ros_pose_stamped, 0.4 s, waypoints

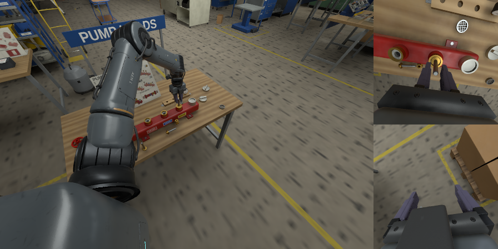R 348 -219 848, 48 0 -88, 0 -100 0, 94. L 308 760 985, 0 0 -100, 95 32 0, 26. Base. Head 75 52. Camera 180 73 1593, 16 60 -78, 96 -26 0
right_pose: {position: {x: 0.3483, y: -0.2193, z: 0.8478}, orientation: {x: -0.969, y: 0.000, z: -0.245, w: 0.002}}
right_gripper: {position: 0.0940}
left_pose: {position: {x: 0.3081, y: 0.7598, z: 0.9854}, orientation: {x: 0.585, y: 0.811, z: 0.001, w: 0.002}}
left_gripper: {position: 0.0260}
base: {forward: 0.0000, left: 0.0000, turn_left: 0.000}
head: {pan: 1.305, tilt: 0.900}

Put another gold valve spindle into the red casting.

right_pose: {position: {x: 0.3485, y: -0.2192, z: 0.8479}, orientation: {x: -0.969, y: 0.000, z: -0.245, w: 0.002}}
left_pose: {position: {x: 0.3013, y: 0.7492, z: 1.0273}, orientation: {x: 0.507, y: 0.862, z: 0.010, w: -0.014}}
base: {forward: -0.0001, left: 0.0001, turn_left: 0.000}
head: {pan: 1.304, tilt: 0.901}
